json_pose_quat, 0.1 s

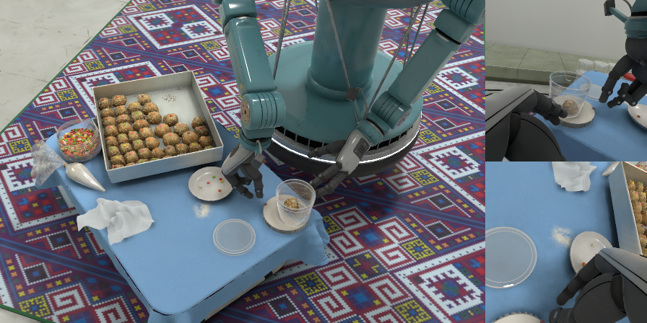R 427 -118 39, 4 45 -89, -8 -89 -45, 1, tips 15 35 125, 16 58 125, 6 44 75. L 325 -9 38, 12 -76 -64, -99 -16 0, 95, tips 15 8 124, 21 -102 125, 4 -102 126. Camera 1102 39 851, -67 -18 -72, -28 96 2
{"right": {"position": [0.427, -0.118, 0.039], "rotation": [0.232, -0.972, 0.044, -0.012], "gripper": 0.001, "thumb": [0.015, 0.035, 0.125], "index": [0.016, 0.058, 0.125], "middle": [0.006, 0.044, 0.075]}, "left": {"position": [0.325, -0.009, 0.038], "rotation": [0.277, 0.688, -0.587, 0.325], "gripper": 0.095, "thumb": [0.015, 0.008, 0.124], "index": [0.021, -0.102, 0.125], "middle": [0.004, -0.102, 0.126]}}

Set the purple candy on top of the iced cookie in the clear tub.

{"right": {"position": [0.428, -0.109, 0.036], "index": [0.015, 0.058, 0.126]}, "left": {"thumb": [0.015, 0.008, 0.125], "index": [0.022, -0.102, 0.126], "middle": [0.004, -0.101, 0.125]}}
